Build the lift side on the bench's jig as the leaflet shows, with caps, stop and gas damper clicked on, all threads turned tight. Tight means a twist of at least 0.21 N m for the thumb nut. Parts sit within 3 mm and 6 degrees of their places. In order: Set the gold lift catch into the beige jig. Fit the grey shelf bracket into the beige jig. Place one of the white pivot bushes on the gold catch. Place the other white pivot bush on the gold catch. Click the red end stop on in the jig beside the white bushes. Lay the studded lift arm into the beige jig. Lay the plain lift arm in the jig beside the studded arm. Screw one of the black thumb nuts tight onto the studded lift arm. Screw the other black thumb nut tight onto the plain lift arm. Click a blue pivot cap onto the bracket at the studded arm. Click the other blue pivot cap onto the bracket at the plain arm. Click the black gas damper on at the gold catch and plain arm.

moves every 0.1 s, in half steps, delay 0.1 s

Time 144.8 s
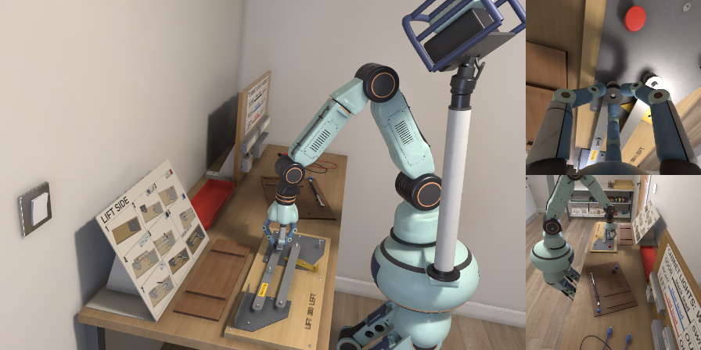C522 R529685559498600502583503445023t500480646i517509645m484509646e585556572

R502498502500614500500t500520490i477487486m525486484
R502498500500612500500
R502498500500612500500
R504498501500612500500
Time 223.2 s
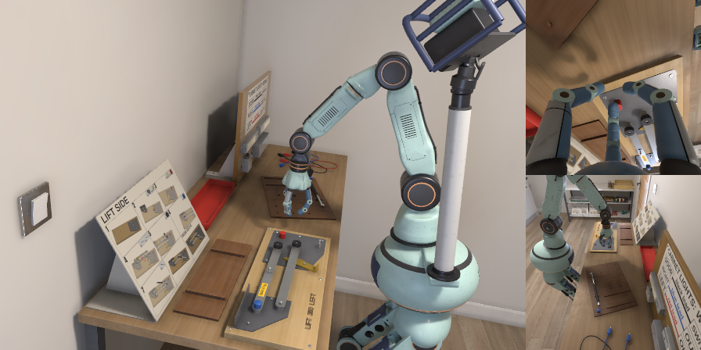C522 R541675600499600499543499410032t500476647i521512647m479512647e599549586

R525500611502508498500
R525500609502508498500
R525500609502508500500
R525500609502508500500
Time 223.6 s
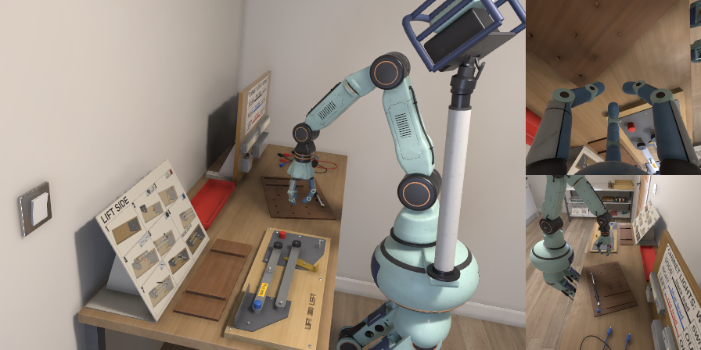C522 R547674623500600499538499407032t500476647i521512647m479512647e599550593

R525500611502508498500
R525500611502508498500
R525502611502508498500
R527502609502508498500
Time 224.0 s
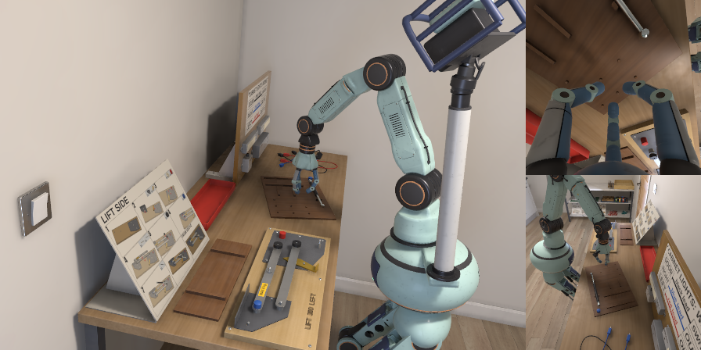C522 R552674647500600499532499405032t500476647i521512647m479512647e598553603

R525500609502508500500
R525500609502510500500
R525500611502510498500
R527502611502508498500
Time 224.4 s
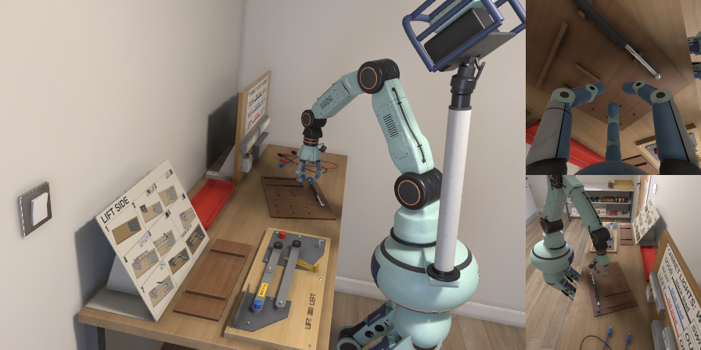C522 R559674674500600499525499403032t500476647i521512647m479512647e597558615

R528502607502508500500
R528500607502508500500
R526500607502508500500
R526506605500508500500
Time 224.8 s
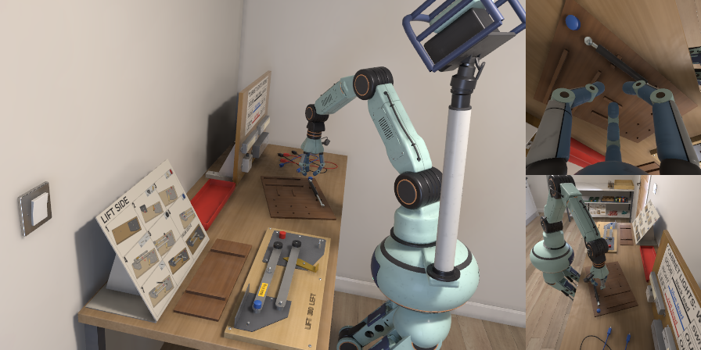C522 R565674697500600499519500402032t500476647i521512647m479512647e597566629

R525514599500506500500
R522526586502506500500
R517538569502506500500
R510542545
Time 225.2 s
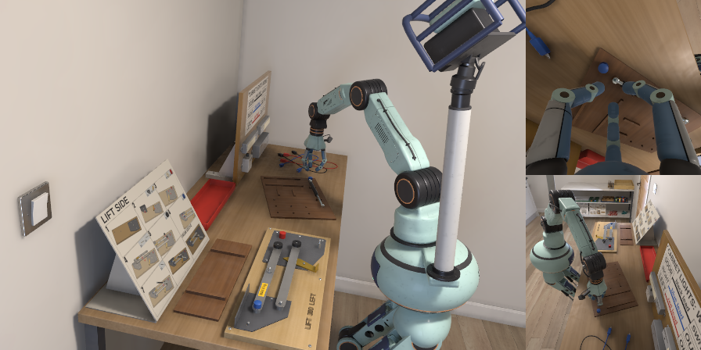C522 R569678717500600499514499401032t500476647i521512647m479512647e599579643

R505540525
R502530511
R500518502
R500508500
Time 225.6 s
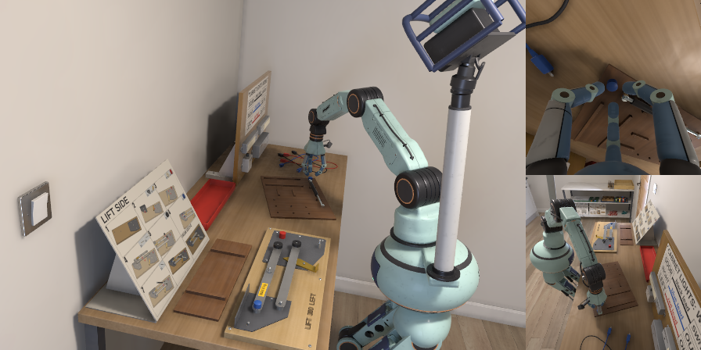C522 R571686722500600499513499401032t500476647i521512647m479512647e599587649

hold
R500500500
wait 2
R500504502
R501510504
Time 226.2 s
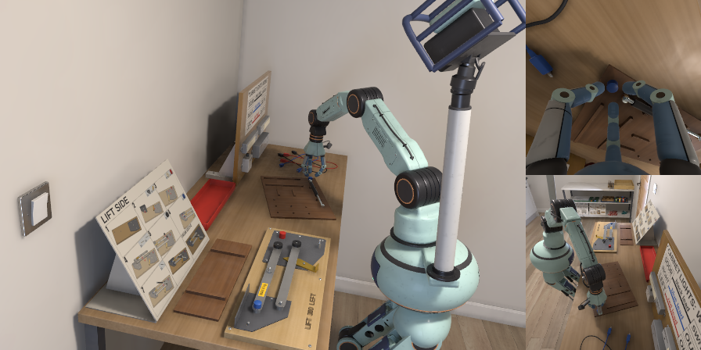C522 R570687722500600500513500401032t500476647i521512647m479512647e598587649

R501518504
R502522502
R500518500
R500512500
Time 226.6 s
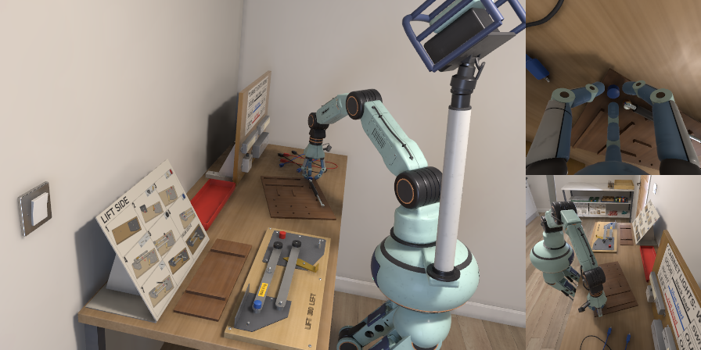C522 R571690723500600499513499401032t500476647i521512647m479512647e598589651

R500506500
hold
Rt500506500i495497500m506497500
hold
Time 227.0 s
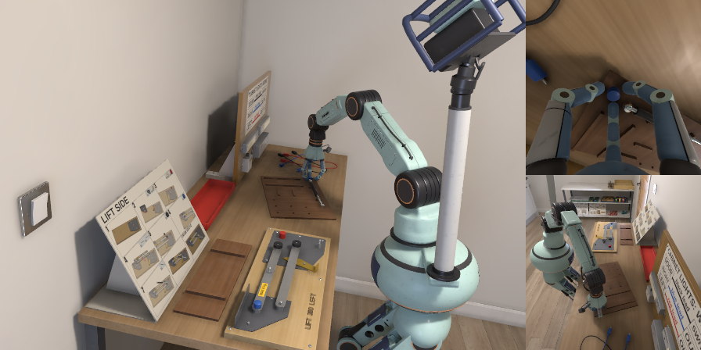C522 R571692723500600499513500401032t500477647i521512647m479512647e598590651

Rt500506500i495497500
Rt500505499i495497499m505497499
Ri496498498m504497498
Rt500507497i491495496m510494495
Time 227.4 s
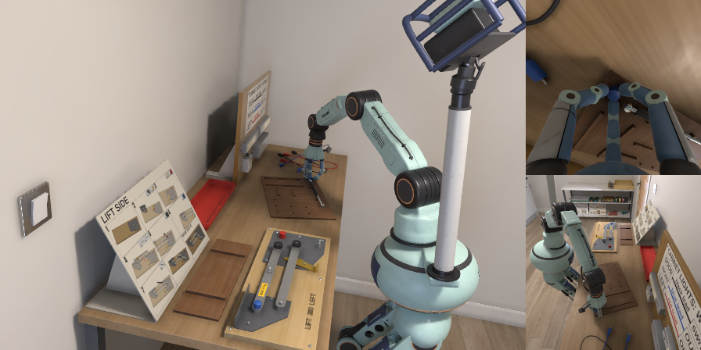C522 R571691723500600500513500401018t500484647i515509647m485509647e598590651

Rt500511495i487492493m515492492
Rt500512494i486491492m515492492
hold
Ri486492492
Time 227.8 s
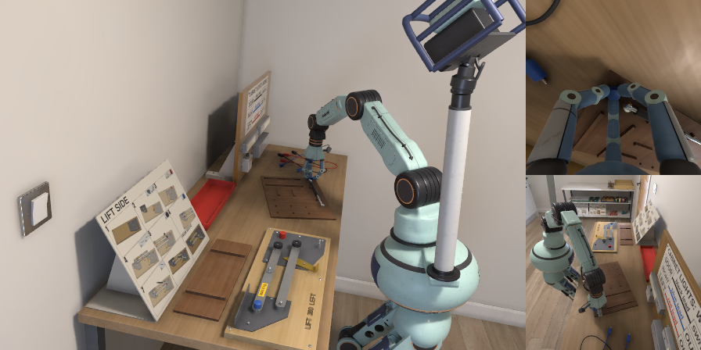C522 R571691723500600500513500401014t500485646i514508646m487508646e598590651

hold
hold
R500492500
R500480500
R500466498
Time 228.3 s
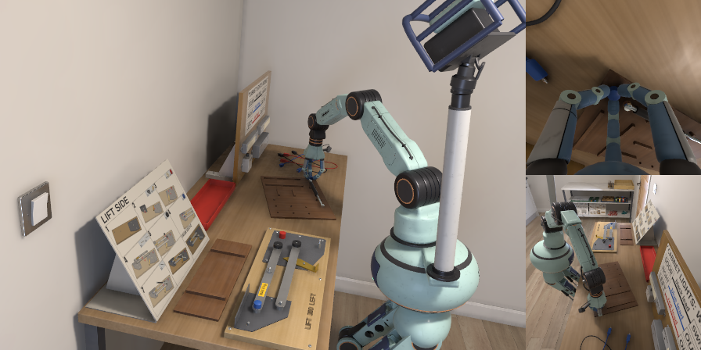C522 R571690723500600499513500401014t500485646i514508646m487508646e598590651

R499454494
R496448479
R492448460
R488456438
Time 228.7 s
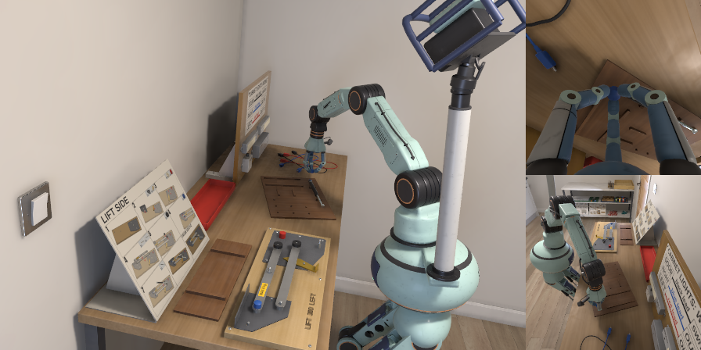C522 R570680720500600500513500401014t500485646i514508646m487508646e599584647

R485468420
R480482404
R480492396
R480498394
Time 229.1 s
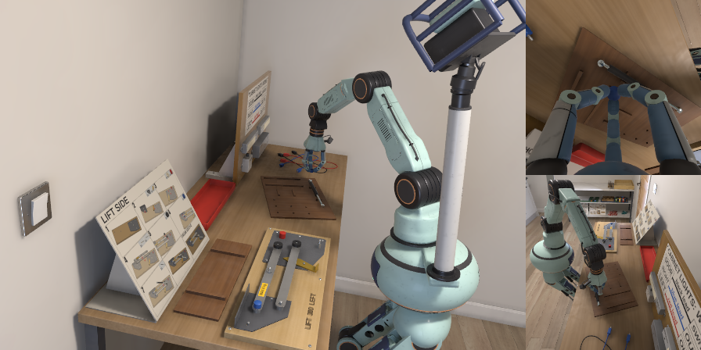C522 R567675702500600500513500401014t500485646i514508646m487508646e598571635

R479500392
R479500392
R479500392
R481500392
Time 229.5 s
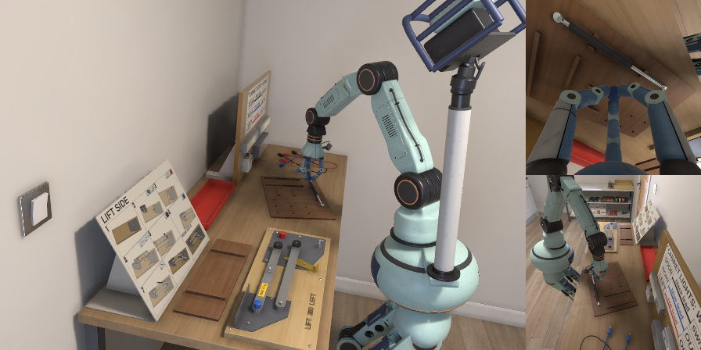C522 R563675681500600500513500401014t500485646i514508646m487508646e598560621

R481500392
R479498392
R479498392
R478500394
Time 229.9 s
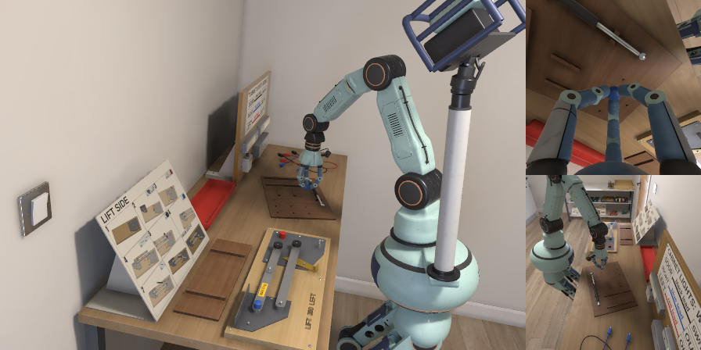C522 R558674655500600500513500401014t500485646i514508646m487508646e599554607

R478500394
R481500392
R481500392
R479500392
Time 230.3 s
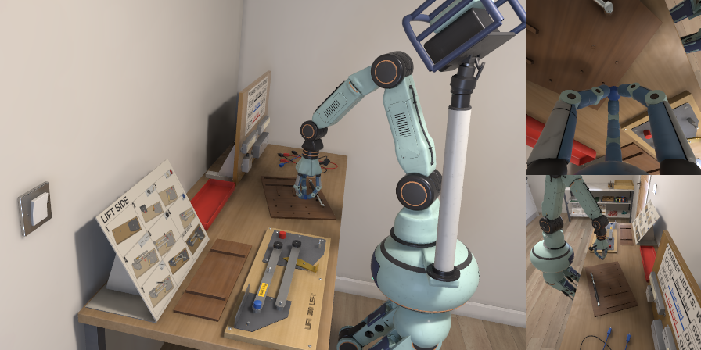C522 R555675634500600500513500401014t500485646i514508646m487508646e601549596

R477500391
R477500391
R479500392
R478498394
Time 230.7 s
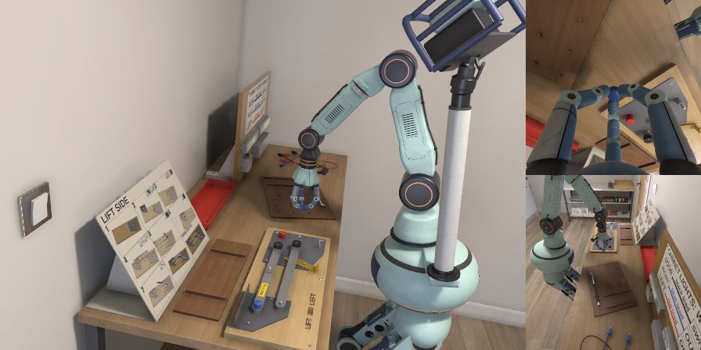C522 R550675608500600501513500401014t500485646i514508646m487508646e603547588

R479500392
R479500392
R477500389
R477500389
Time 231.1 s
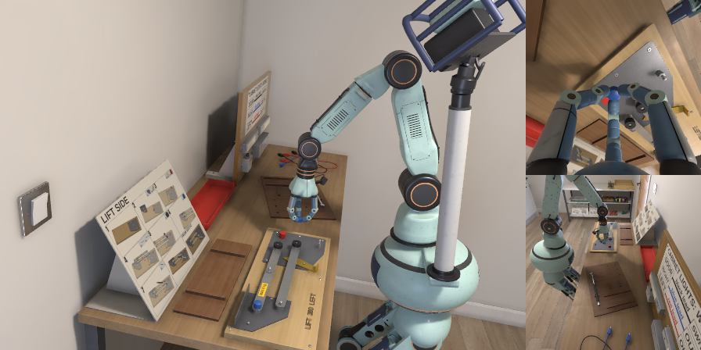C522 R546674588500600501513501401014t500485646i514508646m487508646e603547582

R477502391
R477500391
R477500391
R477500389
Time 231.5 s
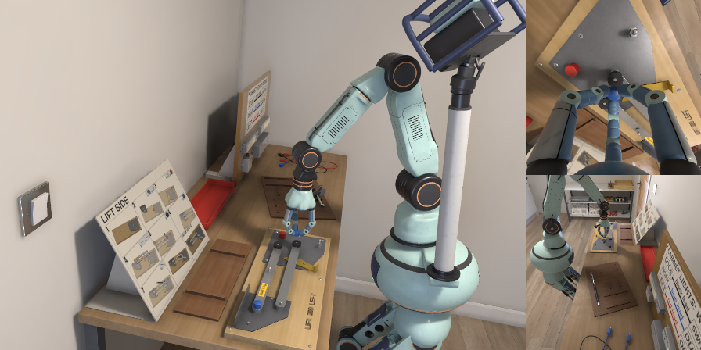C522 R541674561500600500513500401014t500485646i514508646m487508646e600548576

R479502390
R477502391
R477500391
R477500391
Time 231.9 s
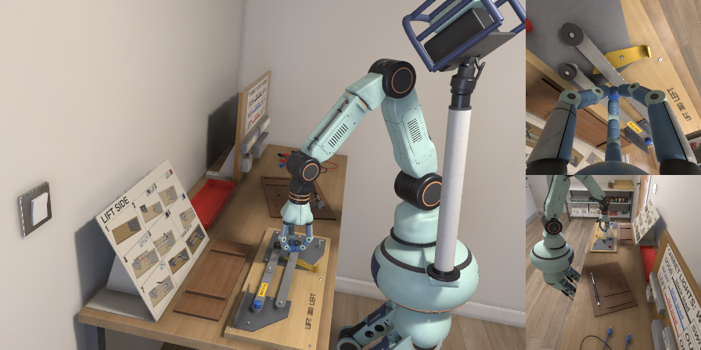C522 R537674537500600500513500401014t500485646i514508646m487508646e593551568

R477502391
R477502389
R479502392
R480506396
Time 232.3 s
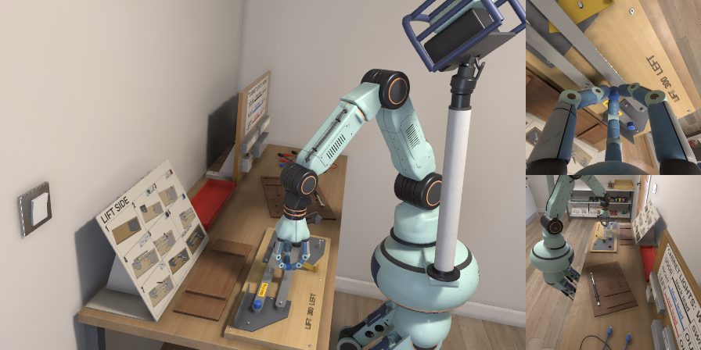C522 R533674514500600500513500401014t500485646i514508646m487508646e587557557

R481512402
R483520419
R489526441
R493524464
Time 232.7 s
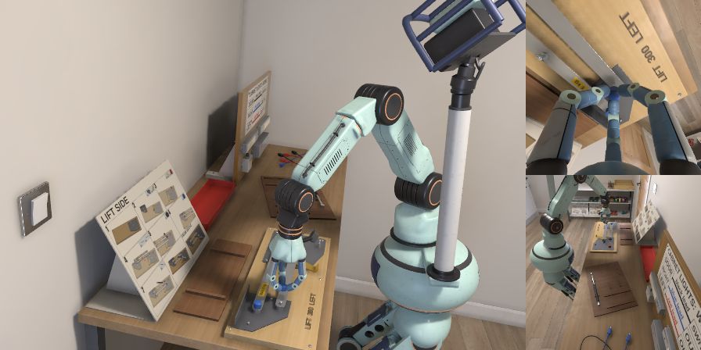C522 R529678494500600500513500401014t500485646i514508646m487508646e582565545

R497516483
R499508496
hold
hold
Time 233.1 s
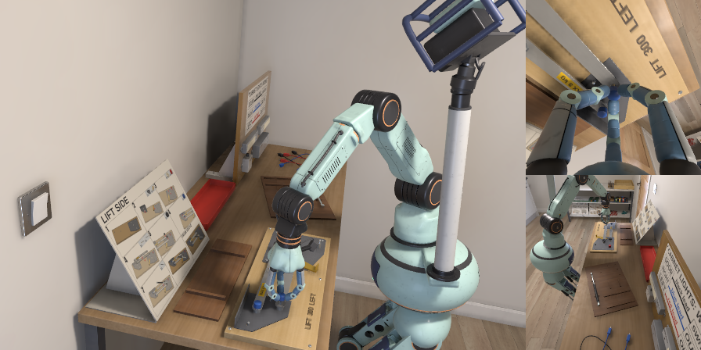C522 R529681491500600500513500401014t500485646i514508646m487508646e580569541

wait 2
R500502500
R500504502
R501508504
R502510502
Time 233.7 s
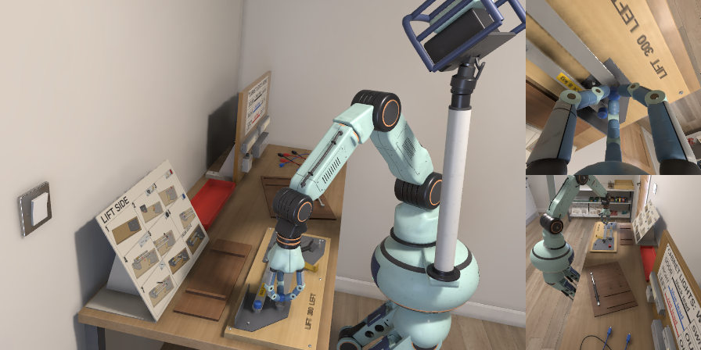C522 R529681491500600499513499401014t500485646i514508646m487508646e579569541

R500510500
R500510500
R500512500
R500514500
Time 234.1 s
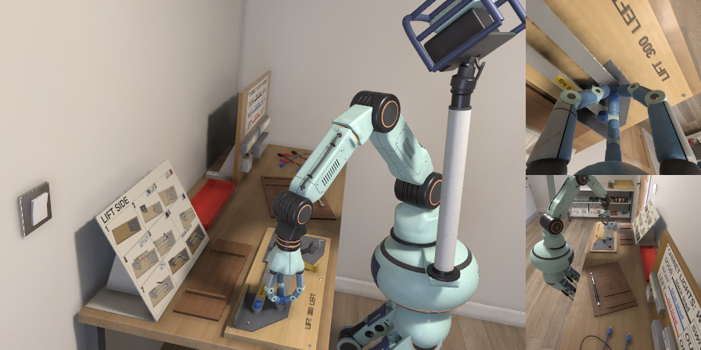C522 R529683491500600499513499401014t500485646i514508646m487508646e579569541

R498498500
hold
hold
hold
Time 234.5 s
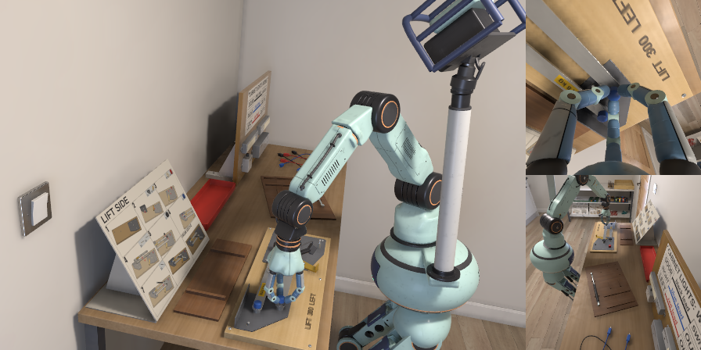C522 R529683491500600499513499401014t500485646i514508646m487508646e579570541

hold
hold
R500498500
R500494500
R500492500
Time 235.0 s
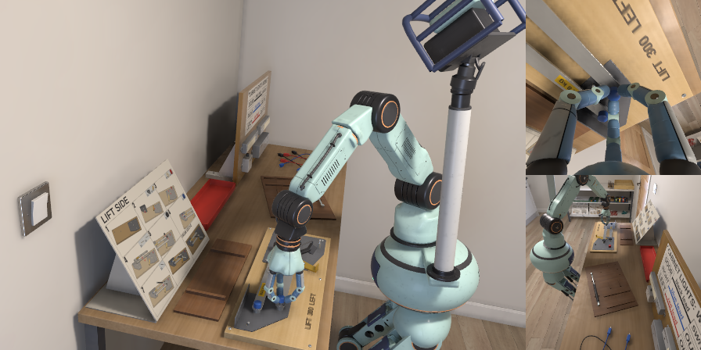C522 R529683491500600499513499401014t500485646i514508646m487508646e579569541

R500492500
R500492500
R500494500
hold
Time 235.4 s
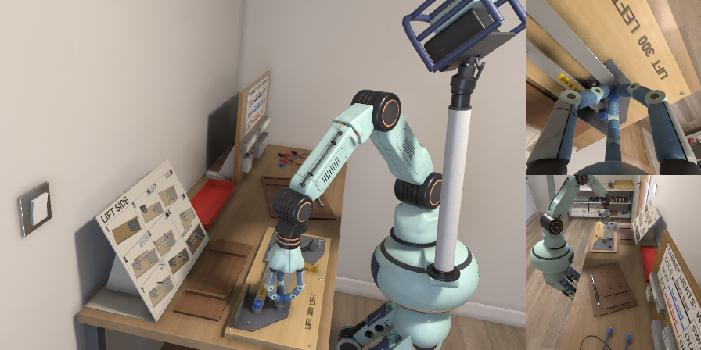C522 R529681491500600499513499401014t500485646i514508646m487508646e579569541

hold
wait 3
R500500500502502498500
R500502498505502497500
R501504496507500495500
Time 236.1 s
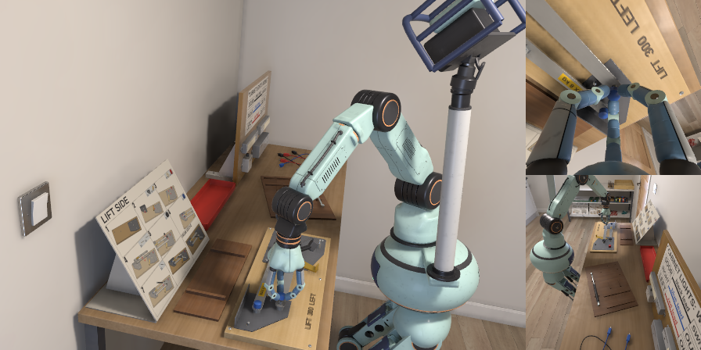C522 R529681491501600500512500401014t500485646i514508646m487508646e579569541

R498504498507500493500t501511494i485492492m513493493
R498504498505500495500
R500506498
R502508500
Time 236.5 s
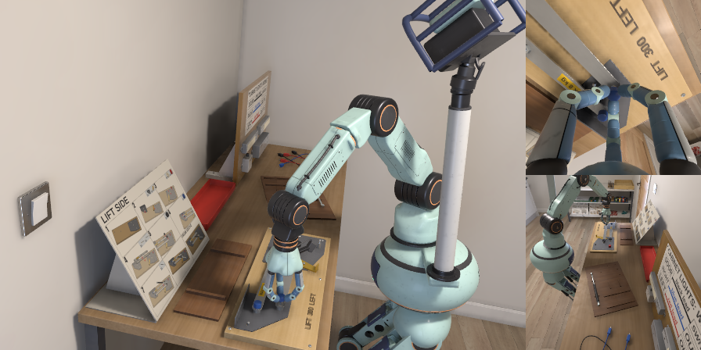C522 R528682491504600505513504401014t500486646i514508646m487508646e578572539

R500510500
R500510500
R500510500
R500510500
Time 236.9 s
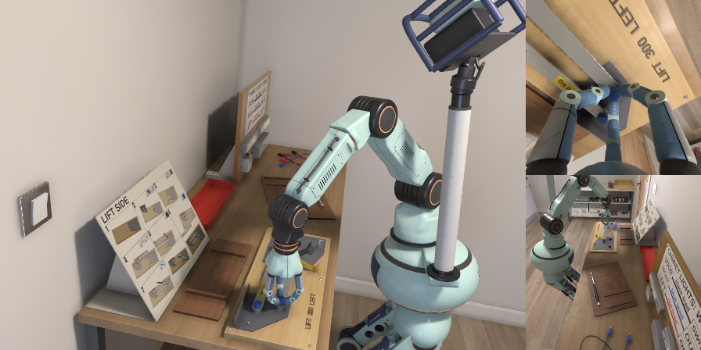C522 R529684491504600505513504401014t500486646i514508646m487508646e577572538

R500510500
R500506500
R500504500
hold
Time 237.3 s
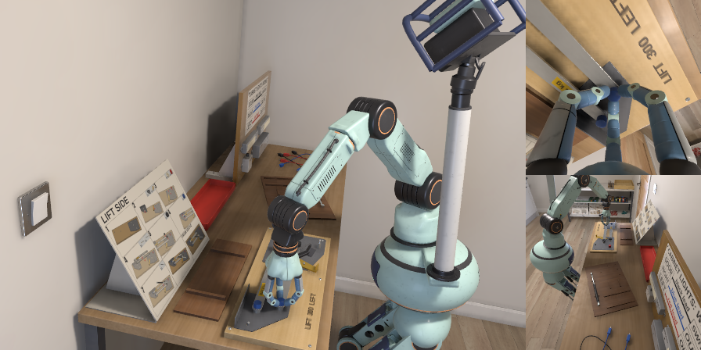C522 R529685491504600505513504401014t500486645i514508646m487508646e577573538

hold
R500500500
hold
hold
hold
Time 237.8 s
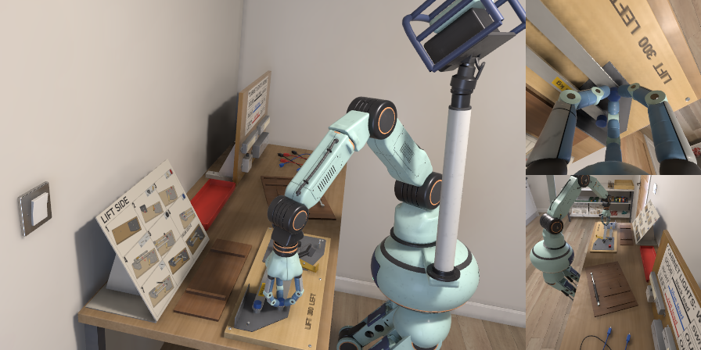C522 R529685491504600505513504401014t500486645i513508646m487508646e577573538

Rt501506497i491494495m508496496
Rt500501499i498499499m502499499
Rt500498500i501501500m499501500
Rt500497500i503502500m497502500
hold
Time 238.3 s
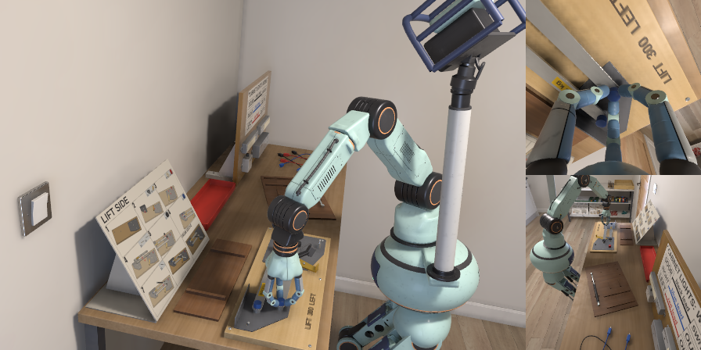C522 R529685491504600505513504401017t500484646i514509646m486508647e577573538

hold
R500498500t500498500m498501500
R500492500t500498501i501500501
R500484500t500498501
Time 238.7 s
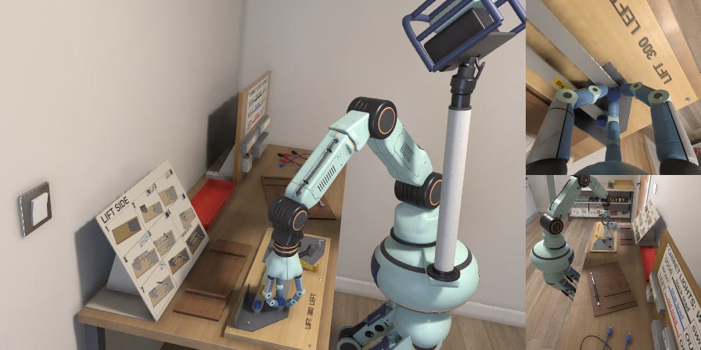C522 R529685491504600505513504401023t500481646i517510646m483510646e577573538

R500480500
R500484500t500504500i496497500m504498500
R500492500498500502500
R500498500497500504500t500505500i495497500m504497500
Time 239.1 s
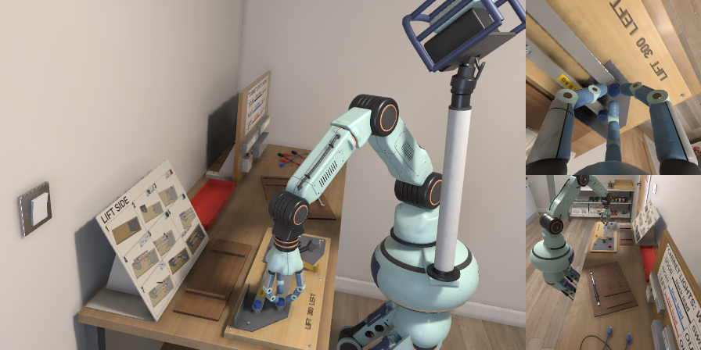C522 R529681491504600505513504401023t500481646i517510647m483510646e578572539

R500498500497500504500t500504500i495497500m504497500
R500498498497500505500t500501500i499499500m501499500
R502500498495500505500t500507497i491495495m509495495
Rt500502499i497498498m503498498
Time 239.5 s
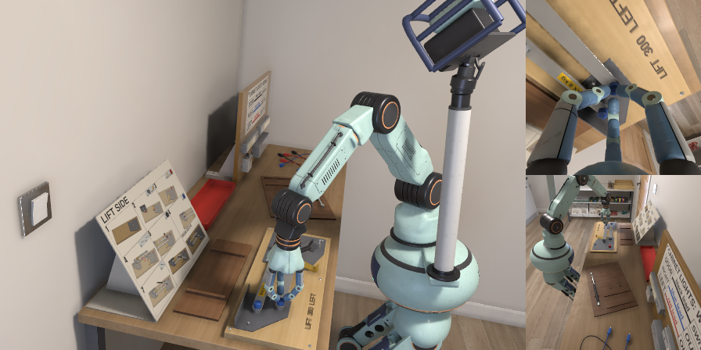C522 R529681491501600502513502401012t500486646i511507647m488507646e579570540

R500504500t500508496i488493493m511494494
R500508500t500513493i483490489m516491490
R500510500t500516490i480488484m520489485
R500510500t500496503i505504504m496503504
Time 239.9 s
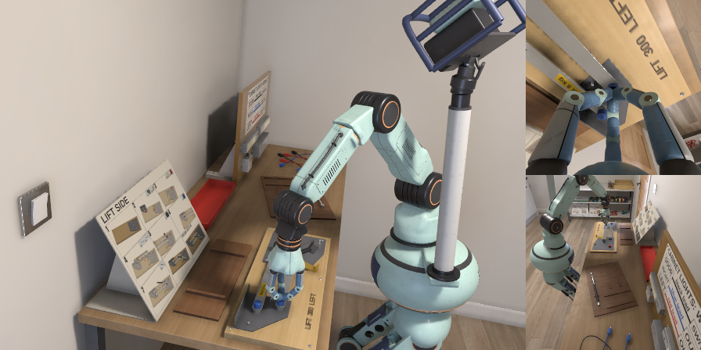C522 R529682491500600501513501401000t500492644i505502643m494503643e579570540

R500512500t500497502i501502502m498502502
R500514500t500500501i499500500m501500500
Rt500498501i505504503m496503503
Ri506505504m495504504
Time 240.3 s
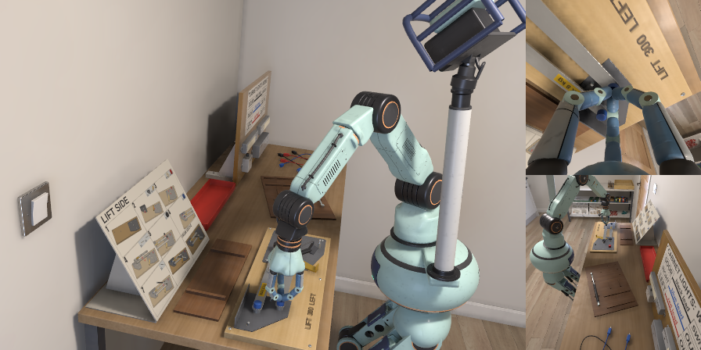C522 R529682491500600500513500401000t500489646i506502643m493502643e579570540

Ri507506505m495505505
Ri507506505m494506505
R502510500i508507506m493506506
R502504502i509507506m491507506
R502492509500502500500i510508506m491507506
R506478522500506500500i505504503m491507505
